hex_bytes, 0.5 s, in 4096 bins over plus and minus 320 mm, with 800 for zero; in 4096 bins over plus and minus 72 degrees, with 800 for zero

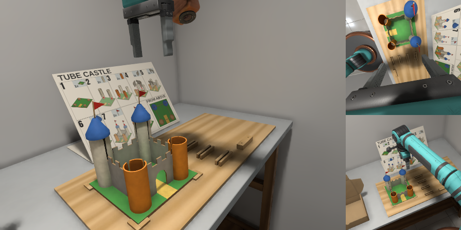R -48 1 464, 0 100 0, -75 0 67, 90. Camera 313, -2 32 95, 100 7 0

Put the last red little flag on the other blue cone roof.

done
